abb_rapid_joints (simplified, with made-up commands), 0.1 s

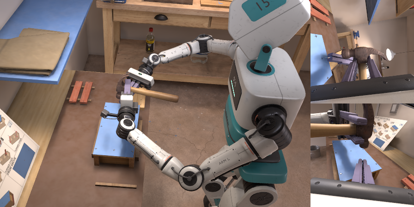R joints 49 54 -59 94 -59 31 -59, 584 -119 963, 47 82 -34, 87 -50 0, 3. L joints 52 16 -48 71 126 -50 14, 562 -112 1063, 7 -100 -1, -1 -1 100, 31. Torso joints 371. Base. Camera 457 1022 1974, -1 -75 -66, -100 -4 6
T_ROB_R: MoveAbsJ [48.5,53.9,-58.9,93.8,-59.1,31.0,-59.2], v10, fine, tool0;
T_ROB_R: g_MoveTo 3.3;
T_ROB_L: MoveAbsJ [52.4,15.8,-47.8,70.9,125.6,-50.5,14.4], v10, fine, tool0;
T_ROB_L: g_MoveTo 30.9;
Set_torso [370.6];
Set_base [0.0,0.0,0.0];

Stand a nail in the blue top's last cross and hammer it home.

T_ROB_R: MoveAbsJ [47.9,53.8,-58.7,93.5,-58.9,31.0,-60.0], v40, fine, tool0;
T_ROB_R: g_MoveTo 4.0;
T_ROB_L: MoveAbsJ [52.4,15.8,-47.8,70.9,125.6,-50.5,14.5], v40, fine, tool0;
T_ROB_L: g_MoveTo 0.4;
